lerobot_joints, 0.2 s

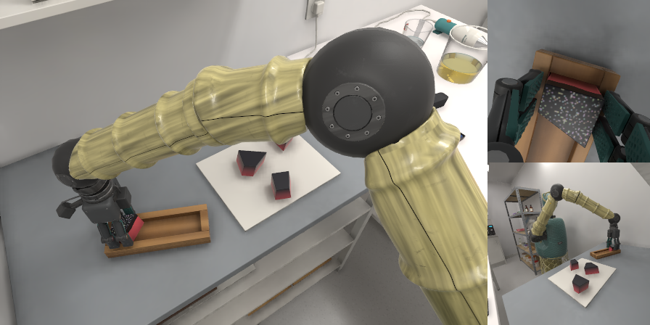R joints 137 -13 42 85 -23 -57 -23, 691 252 915, 0 0 -100, 97 -23 0, 66. Torso joints 483. Camera 247 110 1568, 60 -22 -76, -37 -93 -2
{"j1.pos": 137.4, "j2.pos": -13.3, "j3.pos": 42.3, "j4.pos": 84.6, "j5.pos": -23.2, "j6.pos": -56.9, "j7.pos": -23.5, "grip.pos": 59, "t1.pos": 482.5}

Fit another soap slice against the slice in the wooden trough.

{"j1.pos": 138.1, "j2.pos": -12.9, "j3.pos": 42.7, "j4.pos": 84.3, "j5.pos": -22.9, "j6.pos": -58.0, "j7.pos": -23.8, "grip.pos": 71, "t1.pos": 482.6}
